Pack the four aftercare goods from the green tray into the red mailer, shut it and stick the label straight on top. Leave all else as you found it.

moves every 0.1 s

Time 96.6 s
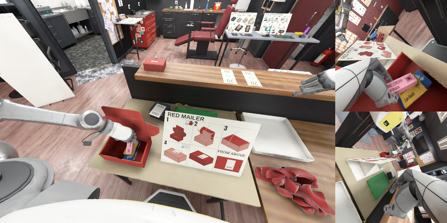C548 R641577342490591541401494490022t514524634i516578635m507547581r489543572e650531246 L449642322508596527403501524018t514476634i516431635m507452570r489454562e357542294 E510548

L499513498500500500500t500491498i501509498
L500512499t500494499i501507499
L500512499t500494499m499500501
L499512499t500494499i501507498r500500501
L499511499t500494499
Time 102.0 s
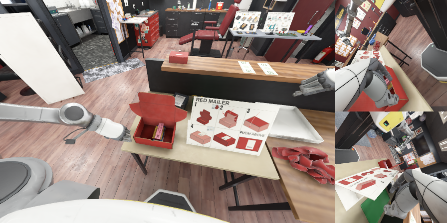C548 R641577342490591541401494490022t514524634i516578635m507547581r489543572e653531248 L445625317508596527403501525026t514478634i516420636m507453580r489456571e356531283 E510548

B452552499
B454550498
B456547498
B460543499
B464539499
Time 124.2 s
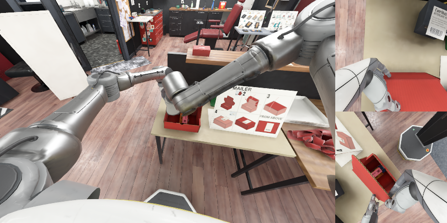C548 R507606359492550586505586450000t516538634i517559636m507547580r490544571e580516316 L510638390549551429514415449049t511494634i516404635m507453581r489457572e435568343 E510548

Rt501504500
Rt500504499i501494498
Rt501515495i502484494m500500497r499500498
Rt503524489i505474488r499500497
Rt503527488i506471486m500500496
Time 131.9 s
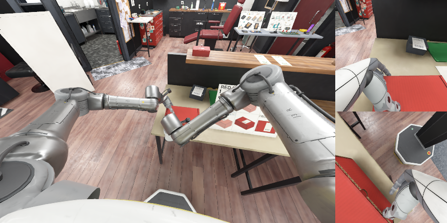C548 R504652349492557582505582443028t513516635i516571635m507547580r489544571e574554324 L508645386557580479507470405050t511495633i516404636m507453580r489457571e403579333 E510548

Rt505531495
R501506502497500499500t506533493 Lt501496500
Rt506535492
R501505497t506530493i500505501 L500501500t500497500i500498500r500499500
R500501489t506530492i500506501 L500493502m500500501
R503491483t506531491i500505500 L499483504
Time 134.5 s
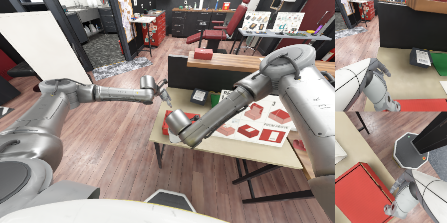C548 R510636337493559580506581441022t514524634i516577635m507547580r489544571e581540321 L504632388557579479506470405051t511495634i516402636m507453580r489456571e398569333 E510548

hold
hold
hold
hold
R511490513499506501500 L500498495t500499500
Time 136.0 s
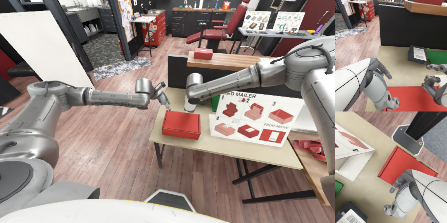C548 R540632383520567571479574436022t514524634i516577635m507547580r489544571e591535317 L501628377557579479506471405036t513485634i516414636m507453580r489456571e391569328 E510548

R530498547497511500500e482515509 L499497491t500498500i500505500
R528502545497510500500 L499497491i500505500
R524507540498508499500 L499497491t500498500i500505500
R517513531499505499500 L499497491t501497500i500506500
R510515522500503499500 L499497492i500506500
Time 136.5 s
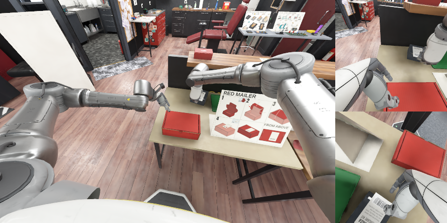C548 R554635405531571563469570436022t514524634i516577635m507547580r489544571e582545321 L500627372557579479506471405029t513482634i516421636m507453580r489456571e389569327 E510548

R505511511 Lt501496501i500506500
Lt501496501i500506500
R500499498501500500500 Lt501496500i500506500
Lt501494500i500506500
Lt501494500i500506500
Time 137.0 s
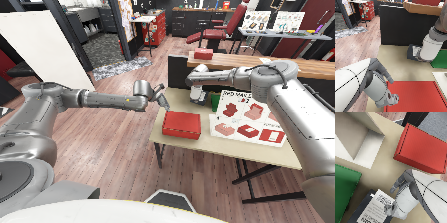C548 R555638409532571563468571437022t514524634i516577635m507547580r489544571e579550322 L500627371557579479506471405019t514476634i517430636m507453580r489456571e389569327 E510548

Lt501495500i500506500
R501500499 Lt501495500i501507500
L502499500t501495500i501507500
Lt501495500i501507500
Lt501495500i501507500
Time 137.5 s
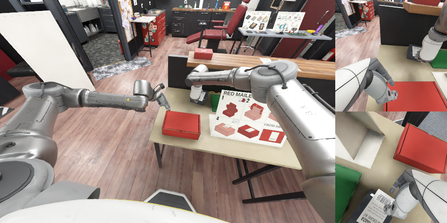C548 R556638409532571563468571437022t514524634i516577635m507547580r489544571e579550322 L500627372557579479506470405006t515468634i518440636m507453580r489456571e389569327 E510548

Lt501495500
Lt501495500
Lt501495500
R502503500 Lt501495500
R503509503500499500500 Lt501495500
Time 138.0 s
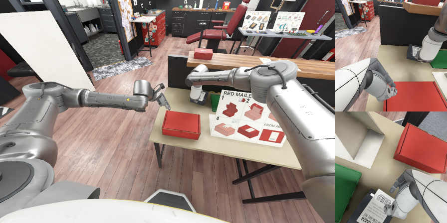C548 R556639409532571563468571437022t514524634i516577635m507547580r489544571e578550322 L500627372557579479506470405000t517461635i519447635m507453580r489456571e389569327 E510548

R504513504 Lt501495500
R504512505 Lt501494500
R504509505 Lt501497499i500501500
R503509504 Lt500495498i500504499m500500499r500500499
R503507503 Li500504499m500500498r500500498
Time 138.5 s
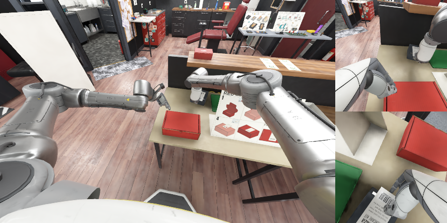C548 R557645412531571563469570436022t514524634i516577635m507547580r489544571e574558322 L500627372557579479506470405000t517458635i518445636m507453580r489456571e389569327 E510548

Lt500495498i500505498m500500497r500500497
Li501504499m500500496r500500497
Lr500500497
Rt501503500i500498500 Lm500500497
Rt501505500i500496500 Lr500499498
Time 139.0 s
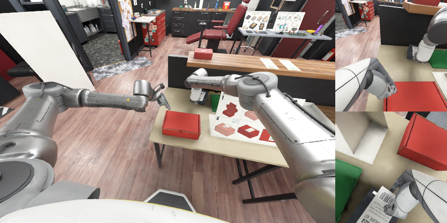C548 R558646413531571563469571436021t514525634i516577635m507547580r489544571e572559323 L500627372557579479506470405000t517458634i518445636m507453575r489456567e389569327 E510548

Lt501496499
Rt501504500i500496500
Ri500496500
Rt501503500i500496500
Ri500496500
Rt500503500i500496500 Lt501496499i501503499
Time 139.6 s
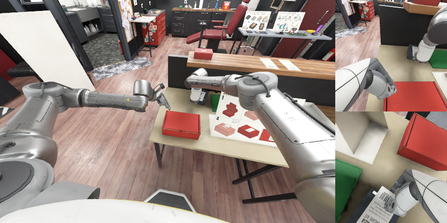C548 R558646413531571563469571436011t515532634i517570635m507547580r489544571e572559322 L500627372557579479506470405000t517458634i519445635m507453574r489455566e389569327 E510548

Rt500503500i500496500
Ri500496500 Li500503499
Rt500503500i500496500
Rt500503500i500495500
Rt501503500i501495500
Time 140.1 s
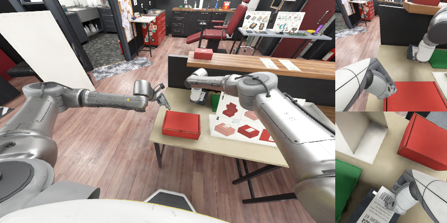C548 R558646413531571563469571436004t516536634i517564635m507547580r489544571e572559322 L500627372557579479506470405000t517458634i518445636m507453574r489455566e389569327 E510548

Rt501503500i501495500 Lt501497499
Rt501503500i501495500
Rt500503500i500495500
Rt500499500i500497500
Rt500504499i500496498m500500499r500500499
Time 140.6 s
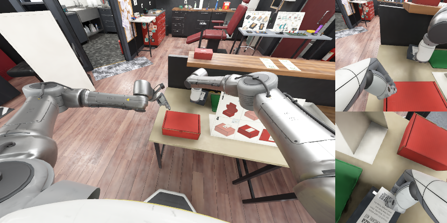C548 R558646413531571563469571436000t516538634i518558636m507547580r489544571e573559323 L500627372557579479506470405000t517458634i518445635m507453574r489455566e389569327 E510548

Rt501509497i502492496m500500496r500500497
Rt501512496i502492496
Rt501511497i501495498m500500497r500500497
Rt501511497m500500497r500500497
Rt501511497m500500497r500500497
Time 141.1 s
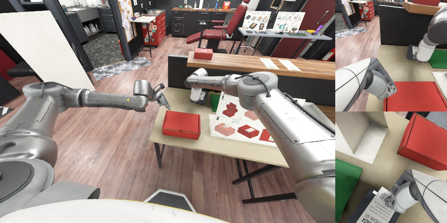C548 R558646413531571564469571437000t517539634i519554634m507547576r489544567e573559323 L500627372557579479506470405000t517458634i518445635m507453574r489455566e389569327 E510548

Rt501511496i501495498m500500497r500500497
Rt501511496m500500497r500501497 Li501503499
R501496497t501511496m500500497r500501497
R501490497t501511496m500500497r500501497
R501485497t501510497m500500497e499490500
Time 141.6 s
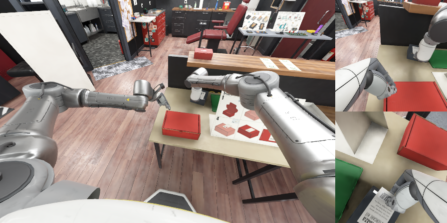C548 R558644413531571563469571437000t517541633i519555634m507548571r489545563e573558322 L500627372557579479506470405000t517458634i519445635m507453574r489455566e389569326 E510548

R500482497t500508498m500501497r500501498
R500478497t500507498i500494498
R500474498t500507498r500502499
R501469498t500507498i501493498
R501466498t500507498
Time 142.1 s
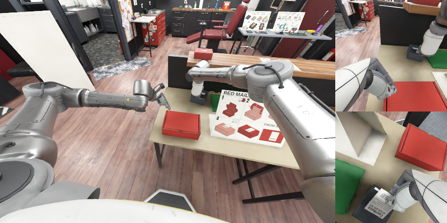C548 R557632413531571564469571437000t517543633i518555634m507549568r489547560e576548322 L500627372557579479506470405000t517458634i519445636m507453574r489455566e389569327 E510548

R502465498t500508497i501492497
R501465498e499481499
R495469490501499499500t500509497
R486477476t500509497
R478489462503498498500t500509497
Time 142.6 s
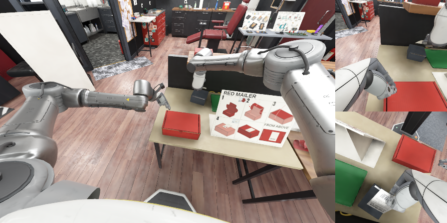C548 R555617409531570565470572437000t517542633i518554634m507549568r489547560e582535320 L500627372557579479506470405000t517458634i519445636m507453574r489455566e389569327 E510548

R474500455505497498500t500509497e514478493
R472507452507496497500t500509497
R472508449509494497500t500509497
R472508448510493497500t500509497
R474506447510493497500t500509497
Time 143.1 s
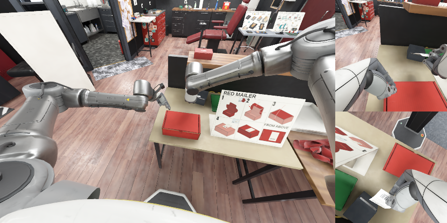C548 R540618385529557577480582446000t517542633i518554634m507549568r489547560e588525316 L500627372557579479506470405000t517458634i519445636m507453574r489455566e389569327 E510548

R475505448511492497500t500509497
R475504448511492498500t500509497
R474504449510492498500t500509497
R474504449510492497500t500509497e485508507
R478506452509494498500t500509497 Lt500497499e501496502
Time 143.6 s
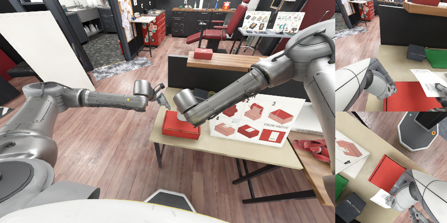C548 R526620359519540590491592461000t517542633i518554634m507549568r489547560e585527318 L500627372557579479506470405000t517458634i519445636m507453574r489455566e389569327 E510548

R483510458506496499500t500509497
R489510470503498499500t500509497
R496506485t500509497 Li500502499
Rt500509497
Rt500509497
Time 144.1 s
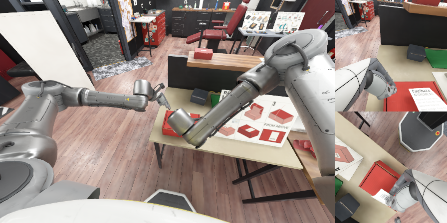C548 R520623346517534593494594466000t517542633i518554634m507549568r489547560e580532321 L500627372557579479506470405000t517458634i519445635m507453574r489455566e389568327 E510548

Rt500509497
R501505501500499500500t500509497 L506501497
R501514505500498500500t500509497 L516504495
R501520507500498500500t500509497 L523506494500501501500
R501520506500498500500t500509497 L524507493
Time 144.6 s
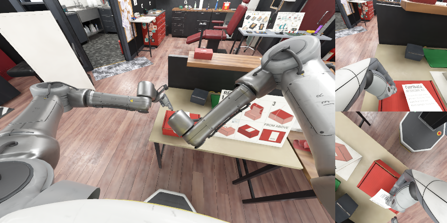C548 R520628349515534593495594466000t517542633i518554634m507549568r489547560e580536321 L506629371557579478505470405000t517458634i518445635m507453574r489455566e394570330 E510548

R501517503t500509497 L522507493
R500512500t499509497 L519506492
R500509498t499509497 L518506493
R500508497t499509497 L518508494
R500508498t499509497 L519509494i501503499
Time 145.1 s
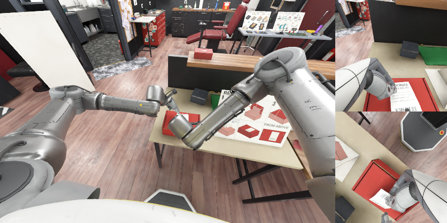C548 R520635349514534593495594466000t517542633i518554634m507549568r489547560e579542322 L516633368556580478505470405000t517458634i518445635m507453574r489455566e402577332 E510548

R501508498t499509497 L519508494e517509505
R501506497t499509497 L516509495i500503499e515508504
Rt499509497 L511512496i500503499e511510501
R500500499t499509497 L506513497
Rt499509497 L503512497
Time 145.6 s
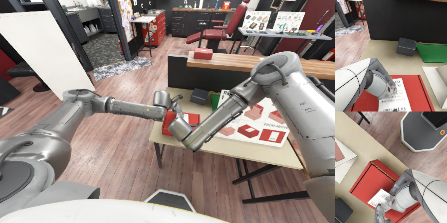C548 R520638349514534593495594466000t517542633i518554634m507549568r489547560e578545322 L522639366556580478505470405000t517458634i519445635m507453574r489455566e408582333 E510548

Rt499509497 L501511499
Rt499509497 L501510499
Rt500505499i501496499 L500508498
Rt500499500i500499500 L500506498
Ri500501500 Lt501496498
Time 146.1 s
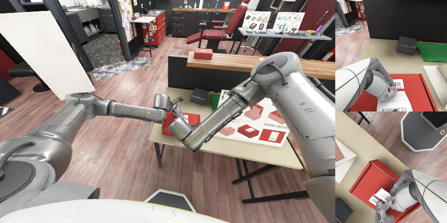C548 R520638349514534593495594466000t517542634i518555635m507549568r489547560e579545322 L523642366557579479505471404000t517460634i519448634m507453574r489455566e409585333 E510548

Lt501496498i500499500
Rt500499500i500502500
hold
Rt499495500i499506500m500500501 Lt501496499
Rt499494500i498511500m500500502r500498505
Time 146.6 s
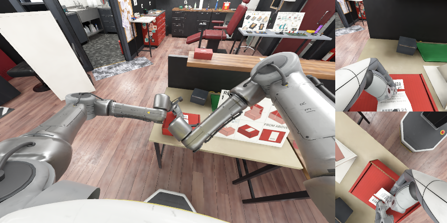C548 R520638349514534593495594466000t517540633i518557635m507549568r489547560e579545322 L523642366557579479505471404000t517460634i519448634m507453574r489455566e409585333 E510548

Rt499495501i498513500m500499507r500499505 Li500498501
Ri498512500m500499505r500499506
R500499499m500499508r500499506 Lt501497499
Ri499505501
Ri499502501m499500505r500498504
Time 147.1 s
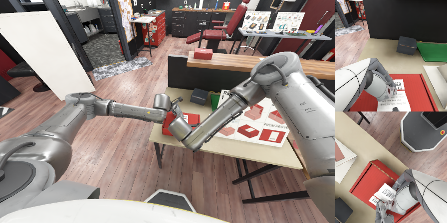C548 R520638349514534593495594466009t516534634i516572635m507547577r489544569e579545322 L522642366557579479505471404000t517461634i520448634m507453574r489455566e409585333 E510548

Ri500500501
Ri500498501 Li500497501
R500499498i500497501m500500501
R500498496i500496500
R500497494i500496499
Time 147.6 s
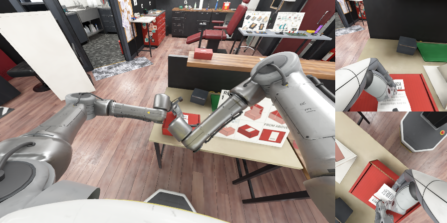C548 R520638349514534593495594466008t516534634i516570636m507547580r489543571e579545322 L523642366557579479505471404000t517461634i520449634m507453574r489455566e409585332 E510548

R500497494i500496499
R500498493 Li499496501
R499497492i500497499
R499496489i501496499 Lt500497499
R498495487 Lt501497498
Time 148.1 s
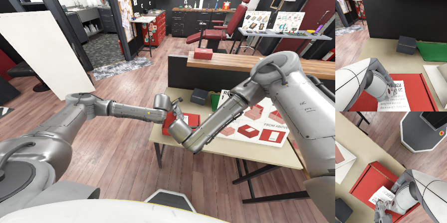C548 R520636346514534593495594466008t516534634i516569636m507547580r489543571e578544322 L523643366557579478505470405000t517462634i520450633m507453574r489455566e409585332 E510548

R498495484i501495499
R498494483
R503493483499500500500 L500498500i500493503
R512493484497500501500i500494498 L500491500
R521492488496501501500t499497500i499500499 L500487495t502487496i501506498
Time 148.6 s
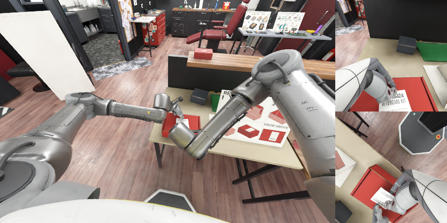C548 R521634338514536592495593464005t516534634i517564635m507547580r489543571e580543322 L523641366557579478505470405000t517460632i520445635m507453574r489455566e409584333 E510548

R525492492496501501500t499494500i499506500 L499487487t504478492i503520490m500500499r500500499
R526492494496501501500t499491500i499513500 L498493480t505475490i504525487m500500497r500499497e495498499
R527491498495501500500t498489500i499517500 L497500479t499508502i499497501m500500507r500502506e495503497
R527491501495501500500t498489499i499520499 L498506483t499504502r500502507e497506496
R527491502495501501500t498490500i499519499 L499509491t499503502
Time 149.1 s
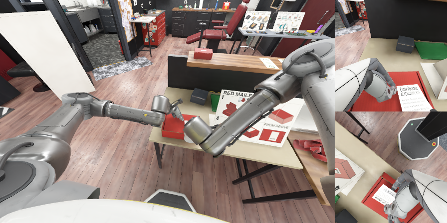C548 R534630336514544589493590457026t514522634i516581634m507547580r489543571e594535316 L521640358557580479505471405000t517460633i518445635m507453578r489457569e406584331 E510548

R527492502495501501500i500514499 L500509497i500499501
R528492503495501501500 L500509499t500498501
R527492503496501500500t500499500i501502501 L500506499t501497500i500501500
R527492502496501500500i500498501 Lt500496500
R521493501496501500500i500496501 L500501498t501494500i499499500
